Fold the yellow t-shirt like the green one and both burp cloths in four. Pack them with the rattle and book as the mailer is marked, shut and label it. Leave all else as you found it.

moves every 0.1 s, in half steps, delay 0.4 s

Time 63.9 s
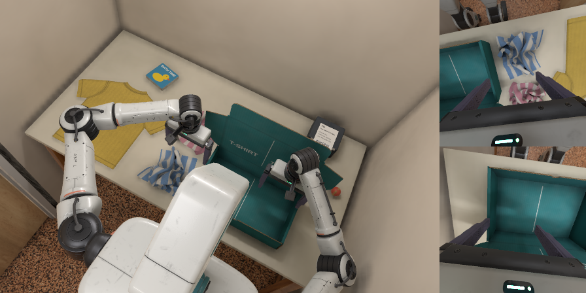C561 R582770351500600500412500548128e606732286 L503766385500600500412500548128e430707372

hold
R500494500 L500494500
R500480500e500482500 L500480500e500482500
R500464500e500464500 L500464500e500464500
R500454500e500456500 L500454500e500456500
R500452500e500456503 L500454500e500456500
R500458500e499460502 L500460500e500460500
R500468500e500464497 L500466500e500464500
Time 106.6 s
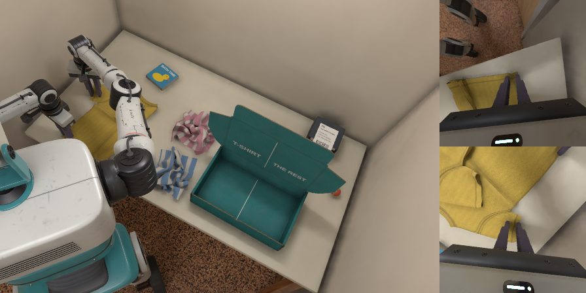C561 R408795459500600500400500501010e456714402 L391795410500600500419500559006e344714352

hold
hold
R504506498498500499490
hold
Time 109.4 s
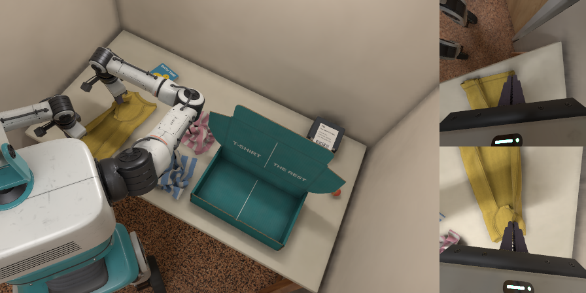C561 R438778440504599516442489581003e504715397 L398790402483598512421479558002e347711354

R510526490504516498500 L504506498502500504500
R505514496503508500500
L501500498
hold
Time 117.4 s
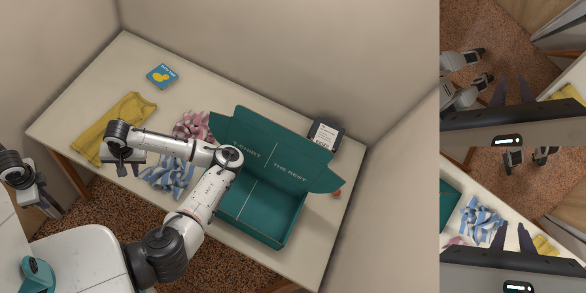C561 R456770363500600501400501491029e529712350 L393773338500600500468500595029e333703293

R476500485500462500500 L479496495500516500500
R478500486500464500500 L479498495500514500500
R476500485500464500500 L481498496499514502500
R475500484500464500500 L481496496499516502500
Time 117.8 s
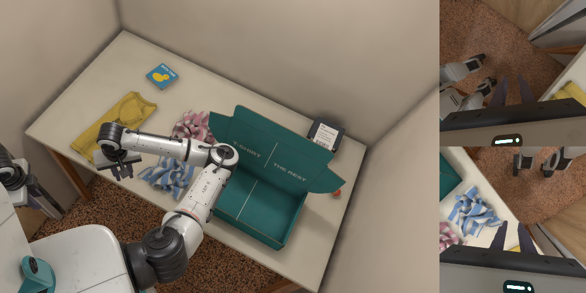C561 R451770361500600500407500462029e525713352 L388772337500600500481500598029e329702289

R473500483500464500500 L482496494500516500500
R473500483500464500500 L482498494500516500500
R473500483500462500500 L484498495500516500500
R471500481500462500500 L485498497500516500500
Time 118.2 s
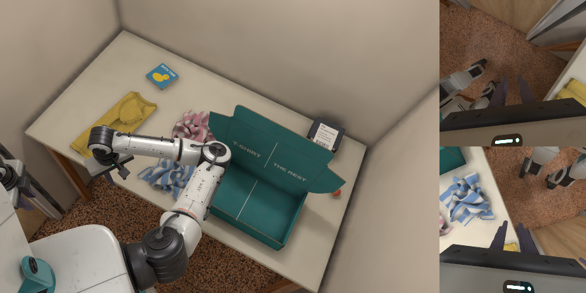C561 R447770358500600500420500441029e522713353 L384771336500600500491500600029e327701287

R473500480500464500500 L485498497500514500500
R470500480500464500500 L486498495500514500500
R470500480500464500500e470492510 L489500494500516500500
R470500480500464500500e471494509 L491500496500516500500
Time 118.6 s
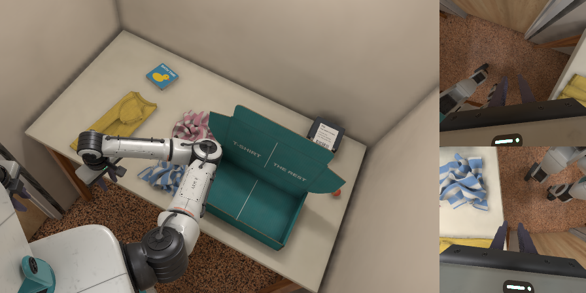C561 R441770354500600500440500420029e515714355 L380770335500600500504500600029e325700285

R471498481499466502500 L492500497500514500500
R481500489499480502500 L497500498500508500500
R494500495500494500500
hold
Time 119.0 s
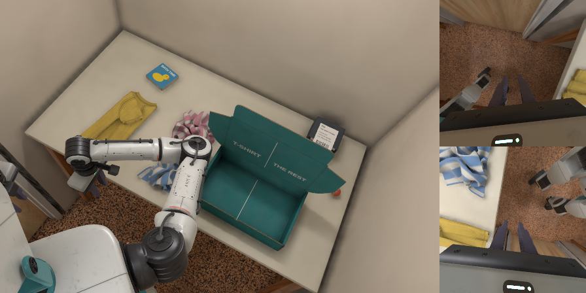C561 R434770349501600500465501406029e508714357 L377770334500600500515500599029e323700282

hold
hold
B501500494
B501500483
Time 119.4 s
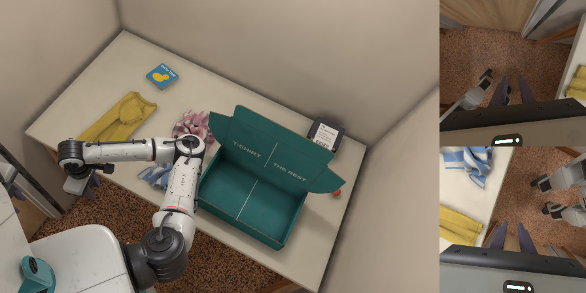C561 R431770347500600500477500403029e504714358 L376770334500600500521500598029e322699281

B500500471
R502500501 L502498501 B500500460
R503500500 L502498501500502500500 B500500450
B500500442
B500500436
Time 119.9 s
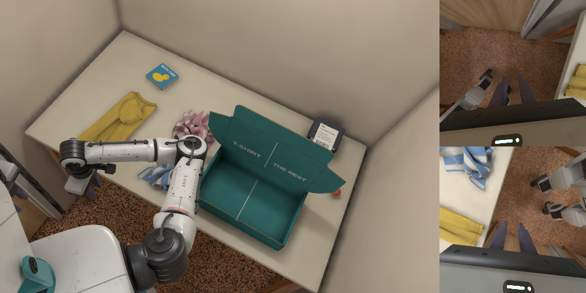C561 R434770348500600500474500403029e509714355 L379770336500600500524500597029e324699288

B500500430
B500500426
R502500501 L503500500 B500500425
B500500426
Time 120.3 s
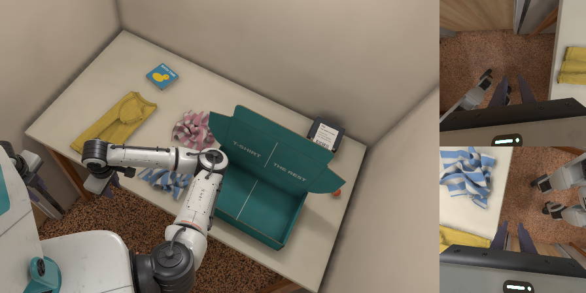C561 R448770348500600500461500408029e522714346 L392770344500600500538500593029e330699302

L500500500 B500500428
B500500432
B500500439
R498500499 L498500499500500500500 B500500447
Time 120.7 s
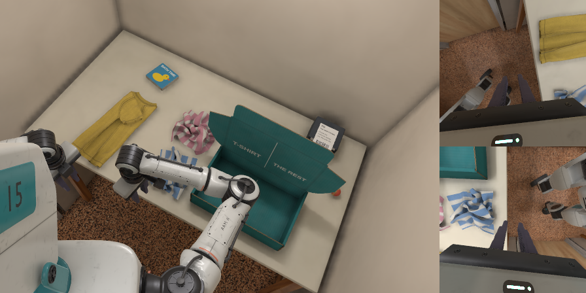C561 R470770345500600500441500419029e542714326 L415770354500600500558500582029e345699327

B500500455
B500500465
R499500502 B500500477
L499500502 B500500489
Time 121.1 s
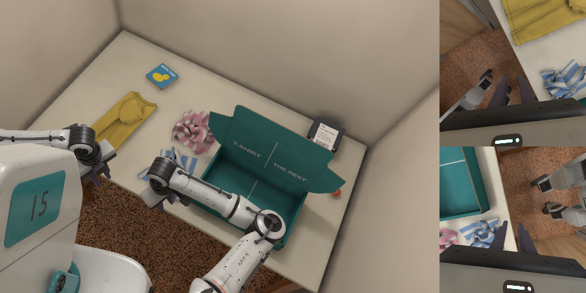C561 R492770336500600500424500435029e558714299 L440770358500600500575500566029e367699349

L497500500 B505500503
B518500520
B532501535
R498504506 L500504507 B538501541
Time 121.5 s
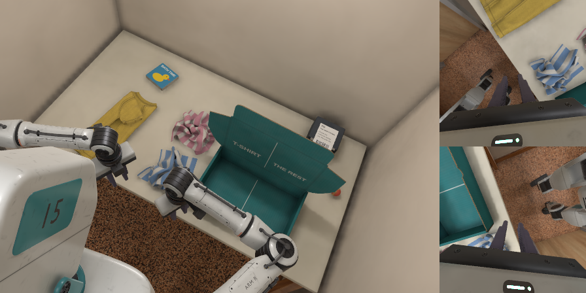C561 R499770331500600500418500443029e561714290 L450770357500600500581500559029e375699355

B533501536
R500498497 L500498497500498500500 B519501521
hold
B499500500
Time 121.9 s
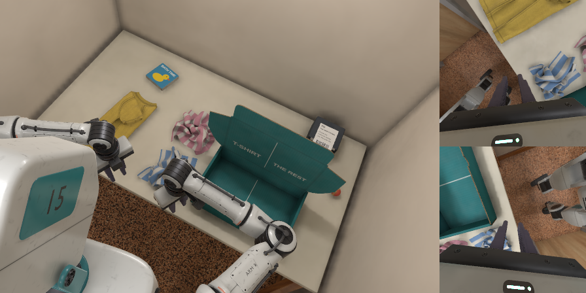C561 R496770344500600500423500437029e560714312 L445770367500600500576500565029e369699359

B500500501
B503500503
B505500504
B505500506
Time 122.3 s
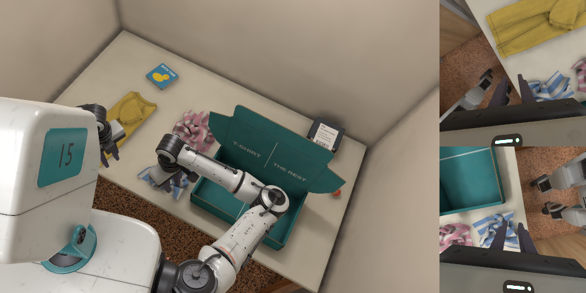C561 R492770354500600500426500432029e559714322 L440770374500600500572500569029e366699361

B506500507
R500500500 B507500507
B508500508
B508500509
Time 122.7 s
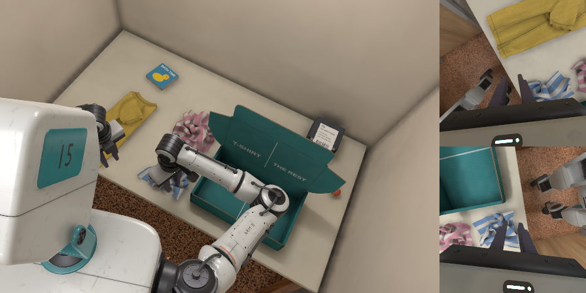C561 R492770355500600500427500432029e559714323 L439770375500600500572500570029e365699362

B509500510
B509500510
B510500510
B510500511
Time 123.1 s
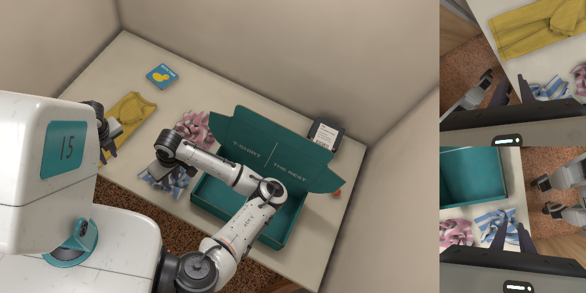C561 R490770359500600500428500430029e558714329 L437770377500600500570500571029e364699363

B510500511
B510500511
B510500512
B510500512
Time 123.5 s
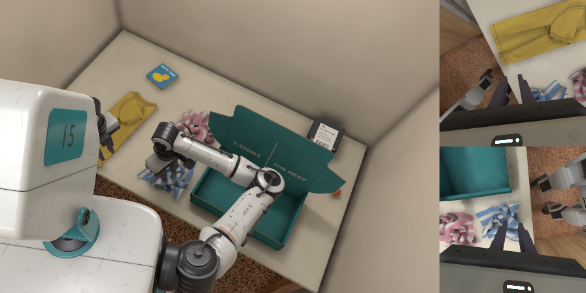C561 R488770365500600500431500428029e556714338 L434770381500600500567500574029e361699364

B510500511
B510500510
B510500510
B509500510
